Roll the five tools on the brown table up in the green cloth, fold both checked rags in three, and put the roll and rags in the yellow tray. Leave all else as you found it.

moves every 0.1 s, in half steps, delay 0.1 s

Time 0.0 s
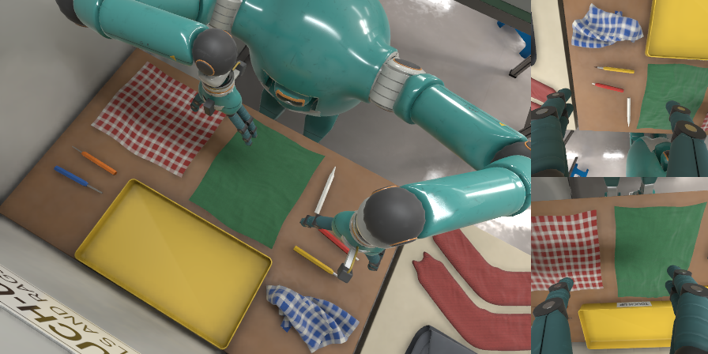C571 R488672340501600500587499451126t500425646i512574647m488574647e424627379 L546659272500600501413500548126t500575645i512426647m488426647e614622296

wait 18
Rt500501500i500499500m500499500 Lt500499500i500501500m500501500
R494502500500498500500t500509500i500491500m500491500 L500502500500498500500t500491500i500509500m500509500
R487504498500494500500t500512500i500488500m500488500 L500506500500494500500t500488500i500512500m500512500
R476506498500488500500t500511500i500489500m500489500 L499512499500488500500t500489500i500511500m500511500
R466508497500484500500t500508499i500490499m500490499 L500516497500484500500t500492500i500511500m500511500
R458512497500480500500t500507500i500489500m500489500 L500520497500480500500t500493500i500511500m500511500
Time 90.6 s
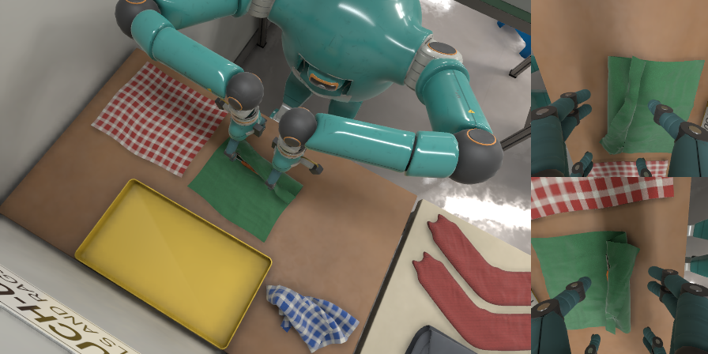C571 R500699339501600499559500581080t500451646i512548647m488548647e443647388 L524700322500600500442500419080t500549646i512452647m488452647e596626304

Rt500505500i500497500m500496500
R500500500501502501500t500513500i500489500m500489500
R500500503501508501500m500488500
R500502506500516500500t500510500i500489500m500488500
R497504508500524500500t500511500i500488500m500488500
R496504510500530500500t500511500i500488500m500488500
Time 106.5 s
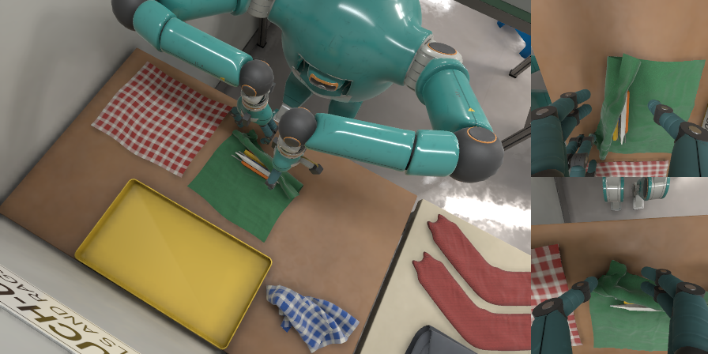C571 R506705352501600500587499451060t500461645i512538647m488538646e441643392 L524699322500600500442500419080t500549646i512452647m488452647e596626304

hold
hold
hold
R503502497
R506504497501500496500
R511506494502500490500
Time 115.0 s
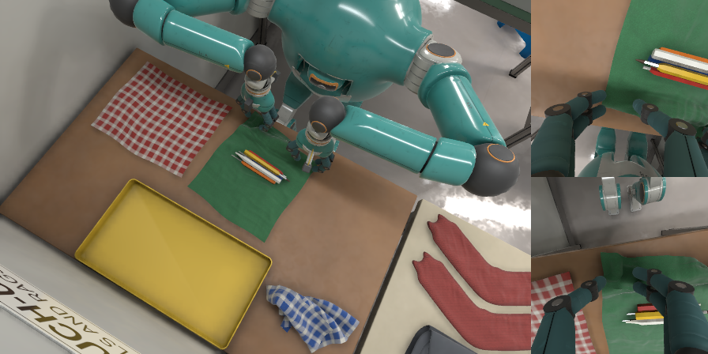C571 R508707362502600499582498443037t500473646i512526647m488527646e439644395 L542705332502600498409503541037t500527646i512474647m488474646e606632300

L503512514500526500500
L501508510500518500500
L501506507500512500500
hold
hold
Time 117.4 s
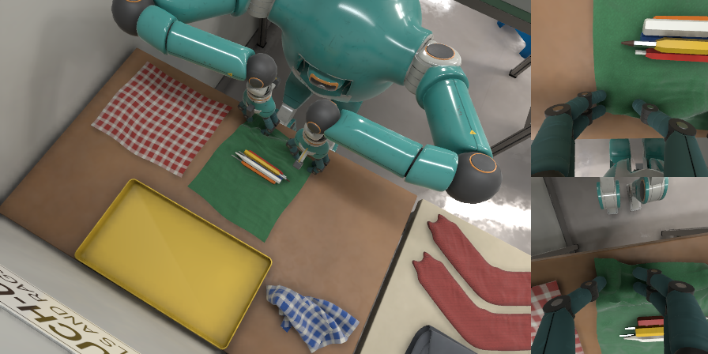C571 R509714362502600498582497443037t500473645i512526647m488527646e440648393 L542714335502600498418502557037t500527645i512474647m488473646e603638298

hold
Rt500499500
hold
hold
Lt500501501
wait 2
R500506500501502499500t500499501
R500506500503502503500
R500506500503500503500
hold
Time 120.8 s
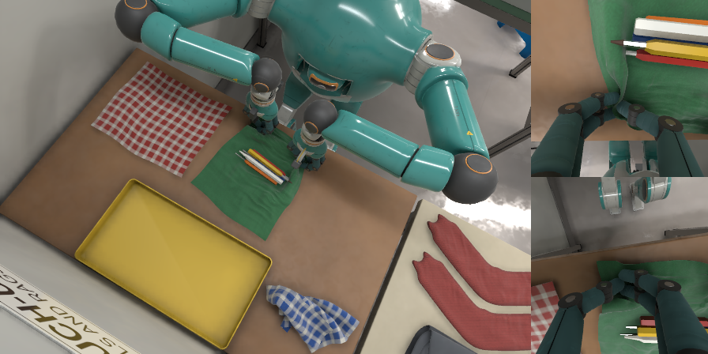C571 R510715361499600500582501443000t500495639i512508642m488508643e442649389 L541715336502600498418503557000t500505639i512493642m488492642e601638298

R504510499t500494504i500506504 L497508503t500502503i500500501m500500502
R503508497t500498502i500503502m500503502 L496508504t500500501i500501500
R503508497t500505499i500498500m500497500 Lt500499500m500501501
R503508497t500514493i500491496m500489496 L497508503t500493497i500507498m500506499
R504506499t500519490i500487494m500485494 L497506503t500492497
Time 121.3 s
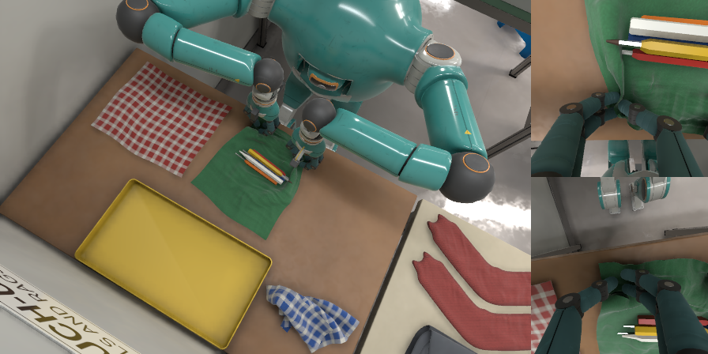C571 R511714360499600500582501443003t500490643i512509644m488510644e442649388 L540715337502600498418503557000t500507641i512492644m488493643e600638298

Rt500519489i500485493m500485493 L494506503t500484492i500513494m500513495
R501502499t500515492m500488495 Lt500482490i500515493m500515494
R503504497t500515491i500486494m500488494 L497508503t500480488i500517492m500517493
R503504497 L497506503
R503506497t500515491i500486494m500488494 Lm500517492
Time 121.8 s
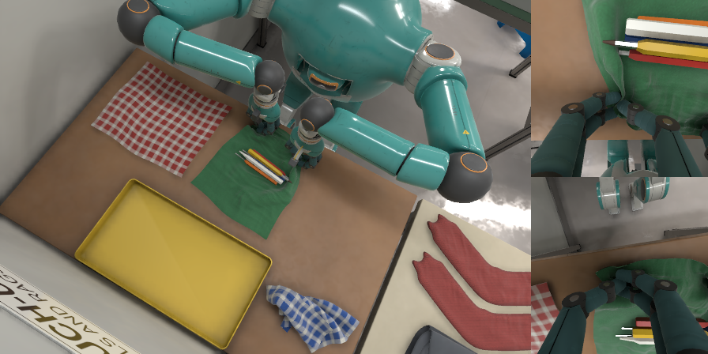C571 R512715360499600500582501443000t500500639i512503641m488501641e443649387 L539715337502600498418503557000t500505641i512494644m488493643e599638298

L499508501t500479487i500518491m500518492
hold
Rt500516490
Ri500487494 L500506500
hold
Rm500488494
hold
Rt500517490
Ri500487494
Ri500486494
R500502500t500517489
R500498500m500487493
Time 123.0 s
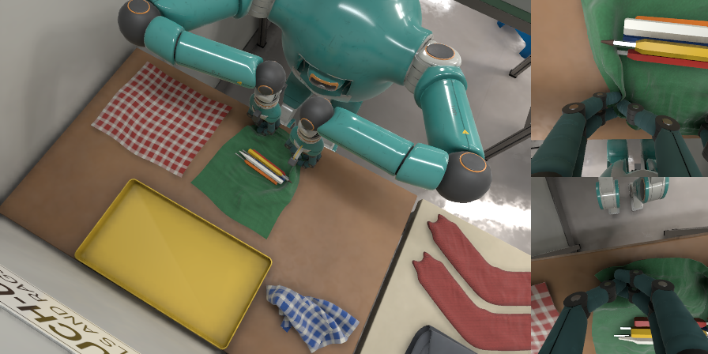C571 R512715360499600500582501443000t500500640i512501642m488500642e443649386 L539715337502600498418503557000t500506642i512494644m488494644e598638299

R500492500t500518489
R500488500i500485492
R499486499i500484492
R499488499t500517488i500483491m500486492
R499492499
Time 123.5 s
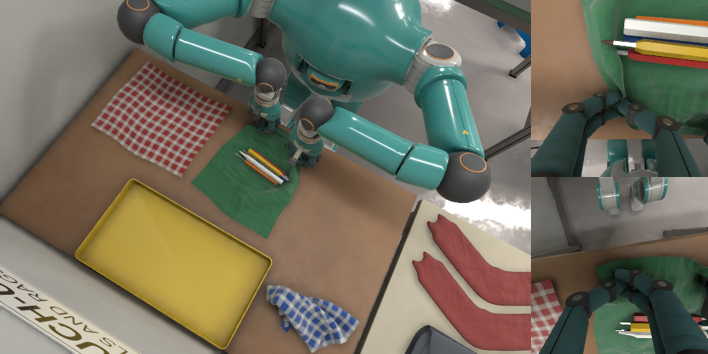C571 R512712360499600500582501443000t500502640i512502643m488500642e443648387 L539715337502600498418503557000t500506642i512494644m488494644e598638299

Rt500518488
hold
R500500500
hold
Rm500485492
hold
L500500500
Ri500483491
Ri500484491m500486492
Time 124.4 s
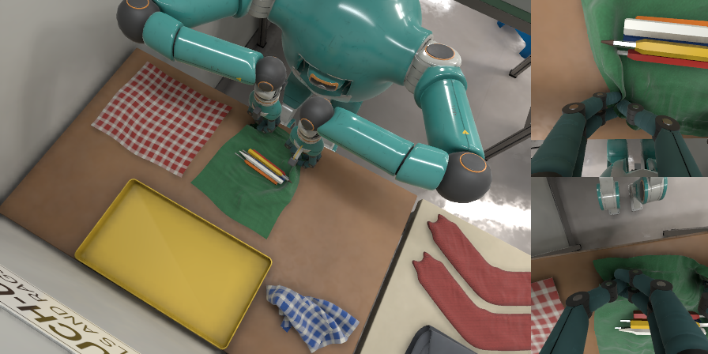C571 R512712360499600500582501443000t500502640i512501643m488499643e443647387 L539715337502600498418503557000t500506642i512494644m488494644e599638299

Rt500517487
hold
Rt500516487i500485491m500487492
Rt500506493i500495496m500497497
R499498501t500482502i500516502m500518503
Rt500465504i500531504m500535505
R497496500t500466506i500529505
R496494501t500474503i500524502m500525502
R496494501499500499500m500511500
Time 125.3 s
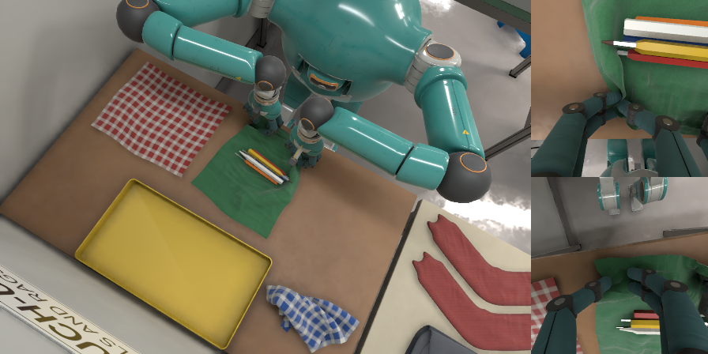C571 R512711360499600500582501443033t500474644i512524647m488525647e443647388 L539715337502600498418503557000t500506642i512494644m488494644e599638299

R496494504t500495501i500506500
R496496504t500499501i500502500m500501500
R497494503
R496494501t500501500i500499500m500499500
R496494501500500497500t500501500
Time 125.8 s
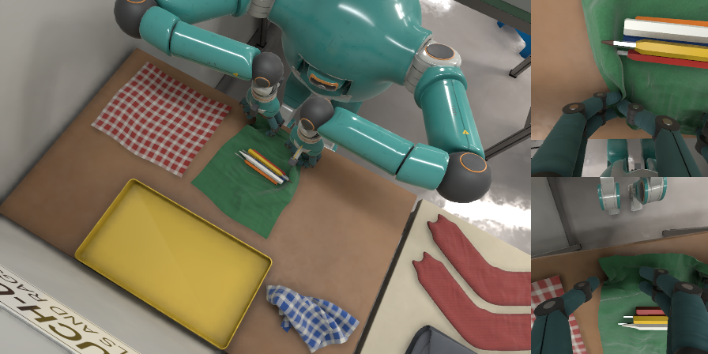C571 R511709361500600500582500443056t500463645i512536647m488536647e442646390 L539715337502600498418503557000t500506642i512494644m488494644e599638299

R497496503
R499498501t500501500i500499499m500499499
R499498501t500501500
hold
hold
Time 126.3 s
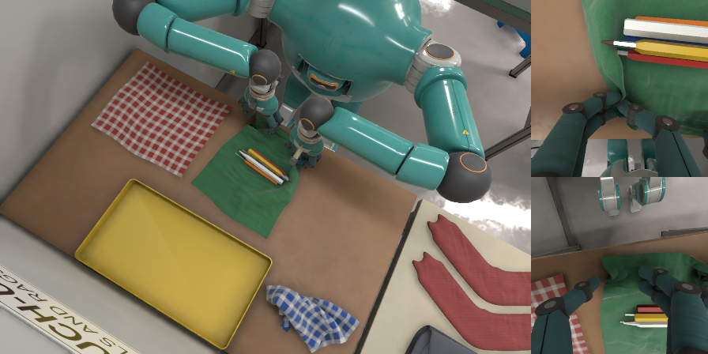C571 R510708361501600500582499443053t500464645i512534647m488534647e441646391 L539715337502600498418503557000t500506642i512494644m488494644e599638299

hold
Lt500481489i500516492m500516492
L503500497t500491496i500507497m500508497
L504500496t500506502i500494501m500494501
L504500496t500512503i500489502m500489502
L506500497t500516504i500486503m500486503
L506500497i500489502m500485503
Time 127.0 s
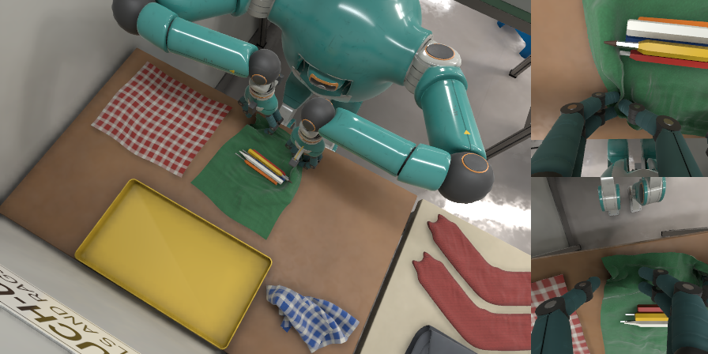C571 R510708361501600500582499443053t500464645i512534646m488534646e441646392 L540714337502600498418503557002t500510643i512490645m488491644e600638298

L506500497t500510502i500492501m500486502
L506502494t500509501i500495500m500488501
L506502494t500510500i500494499m500488500
L506502497t500509500i500496500m500491500
L506502497t500510500i500494500m500491500
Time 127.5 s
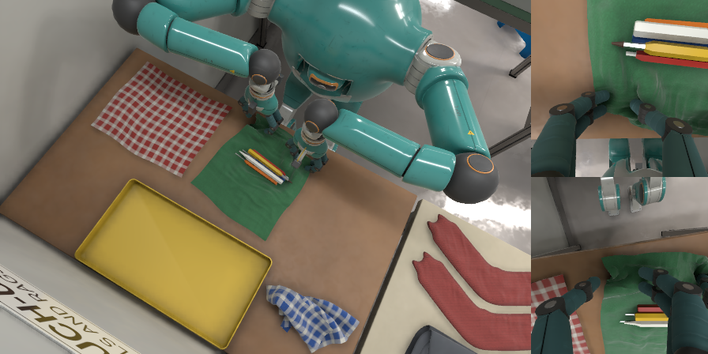C571 R510708361501600500582499443053t500464645i512534646m488534646e441646392 L541714336502600498418503557033t500525646i512478647m488473647e602638298

L504502496t500508500i500496500
L503502497
L501502499t500498500i500503500m500501500
Lt500488498i500509498m500510499
L500502500t500477494i500517496m500518497
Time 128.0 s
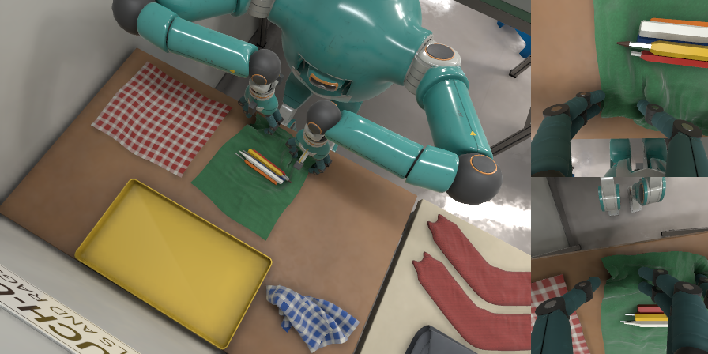C571 R510708361501600500582499443053t500464645i512534646m488534646e441646392 L542714335502600498418502557048t500534645i512473647m488465647e603638298

Lt500471490i500521493m500523494
Lt500481494i500515496m500516496
Lt500494500i500507499m500507499
Lt500504504i500500502m500499502
Lt500506505i500498503m500497503
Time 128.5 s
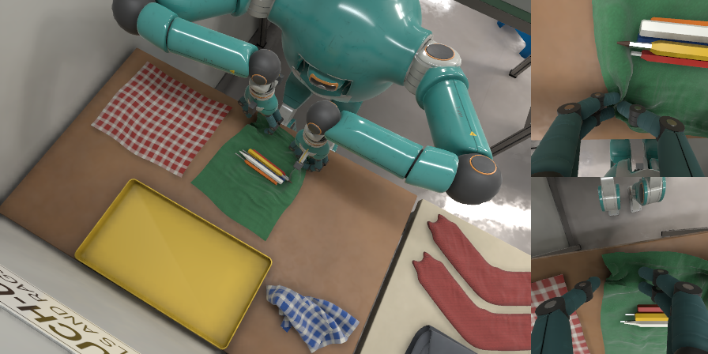C571 R510708361501600500582499443053t500464645i512534646m488534646e441646392 L542714335502600498418503557000t500506638i512493642m488488642e603639298

Lt500506504
Li500498502m500498502
L500496500t500504502m500498501
R499498499500496500500 L500488500i500499501
R499496499500490500500 L500476500i500499501
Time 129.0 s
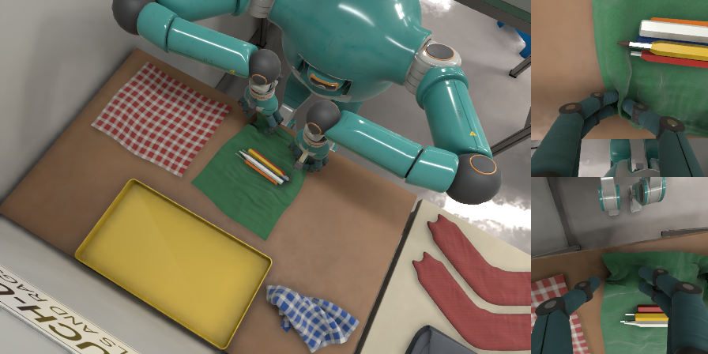C571 R510708361501600500582499443053t500464645i512534646m488534646e441646392 L542714335502600498418503557009t500513644i512490645m488484646e603638298

R499494499500484500500 L500460503t500504501i500492501m500499501
R497492497500480500500 L499452501500494500500t500509501i500488501m500494501
R497488497500474500500 L497464500500482500500t500517501i500481501m500486501
R497486497501470501500 L494478500501470501500t500523500i500476500m500479500
R496488496500470503500 L493486498501464501500t500521500i500478500m500479500
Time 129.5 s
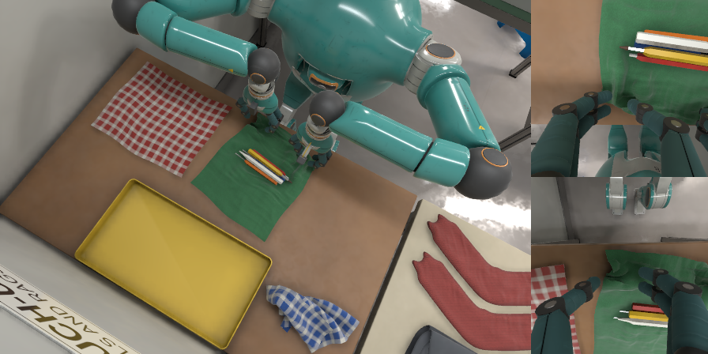C571 R510706361501600500590499457053t500464645i512534646m488534646e441646392 L542705335502600498415502552027t500523645i512479647m488478647e605634299

R496488496499470501500 L492488500501464501500t500514500e494484508
R497488497500470500500 L492490500500466500500
R497486497500470500500 L492490500499466501500
R497488497500470500500 L493492498500466503500
R496488496500470500500 L493492498501464501500
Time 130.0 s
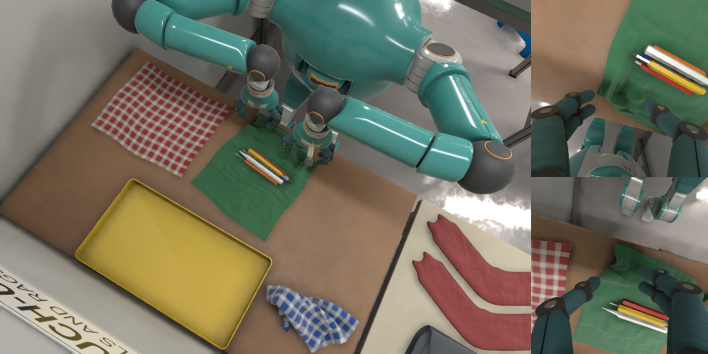C571 R509703360500600500599500484053t500464645i512534646m488534646e441645392 L540701335502600499402502521068t500543646i512458647m488458647e604631301

R496488496500470500500e503490503 L492490500501464501500
R496488496501472501500e501490501 L492490500501466501500
R497488497501476501500 L494492500500470500500
R499490499500480500500 L496494499500476500500
R499494499500486500500 L496496499499484501500
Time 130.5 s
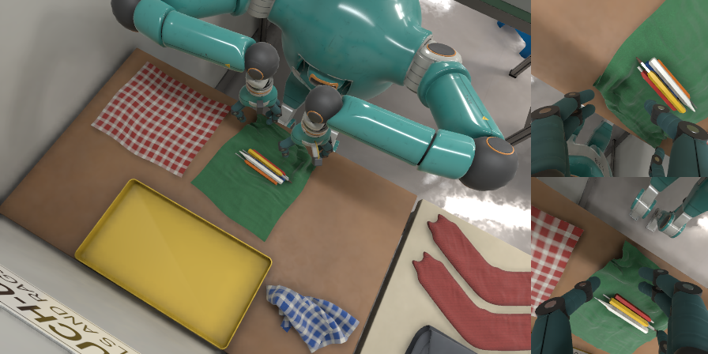C571 R508699359500600500599500511053t500464645i512534646m488534646e441644392 L538699335501600500401501489069t500544646i512458647m488458647e603629302

R499498499500492500500 L497498500499490501500
hold
hold
hold
B494500500
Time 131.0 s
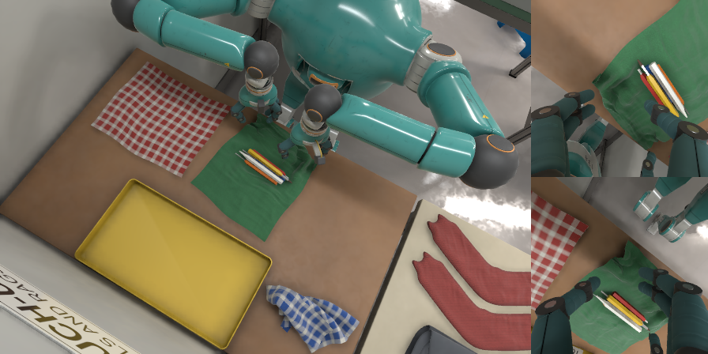C571 R507699358500600500598500518053t500464645i512534646m488534646e441644393 L537698335500600500402500481069t500544646i512458647m488458647e603628302

B481499500
B466498500
B453497500
B445497500
B443496499
